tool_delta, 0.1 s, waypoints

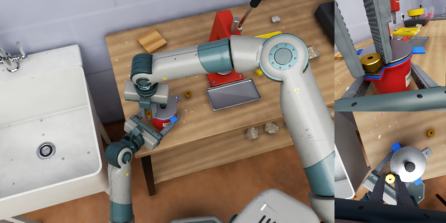R -56 931 451, 0 100 0, 99 0 -11, 24. L 6 1013 504, 60 26 75, 78 0 -62, 89. Base. Camera 1055, 1 90 44, 100 -1 0

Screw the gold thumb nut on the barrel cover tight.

R500501500500500595476 L500500500499500500490 B500500500
